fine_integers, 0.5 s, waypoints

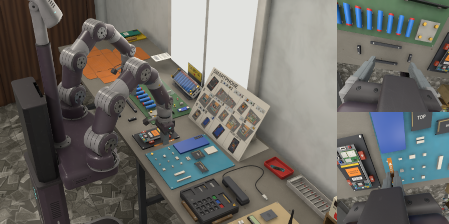R 405 -57 67, 0 -1 -100, 1 -100 1, 9. L 407 348 134, 0 0 -100, 0 -100 0, 94. Base. Camera -323 -1472 1354, 38 72 -58, 89 -46 0
40536,-5698,6652,31305,174,-32,863,40695,34849,13445,-31403,0,29,9400,0,0,0

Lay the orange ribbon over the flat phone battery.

40964,4440,5298,31405,185,-41,24,40695,34887,13424,-31403,0,32,9400,15,18,4
